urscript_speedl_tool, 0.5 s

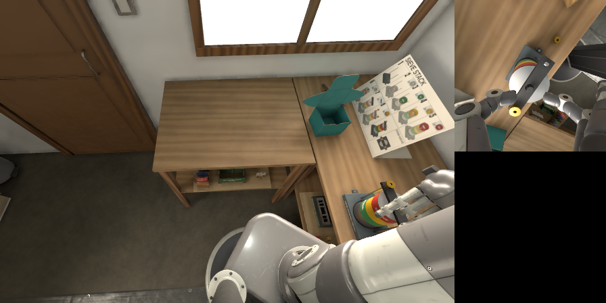R 582 643 164, -6 100 -5, -84 -7 -54, 46, tips 0 -36 158, 30 123 158, 0 33 160, -30 124 158. Base. Camera 875, 0 88 48, 100 0 0

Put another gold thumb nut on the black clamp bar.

speedl(in_tool([0.171, 0.098, 0.107, 0.05, -0.05, 0.83]), a=5)
rq_move(180)
set_thumb([0.000, 0.000, 0.000])
set_index([0.000, 0.000, 0.000])
set_middle([0.000, -0.003, 0.000])
set_ring([0.000, 0.000, 0.000])
set_base([0.000, 0.000, 0.000])
